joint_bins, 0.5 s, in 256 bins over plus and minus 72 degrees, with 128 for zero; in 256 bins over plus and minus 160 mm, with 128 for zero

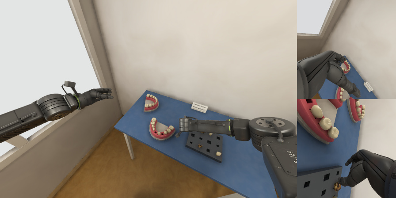R joints 74 36 -115 89 28 -66 53, 558 -246 107, 3 -62 -78, 94 27 -19, 24, tips 13 14 104, 12 65 105, 5 37 62, -9 33 55, -18 33 49. L joints 43 83 -47 131 49 -29 132, 506 208 430, 37 -89 -26, -85 -44 29, 81, tips 13 10 103, 18 -89 104, 3 -89 105, -11 -90 102, -24 -88 86. Torso joints 912. Base. Camera 138 6 739, 74 4 -67, 6 -100 0

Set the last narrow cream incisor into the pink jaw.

125 140 132 117 131 127 146 77 128 128 128 128 128 128 128 128 128 128 128 128 128 128 128 128 128 128 128 128 128 128 255 128 128 128 128 128 128 128 128 128 128 128 128 128 128 128 129 128 128 128
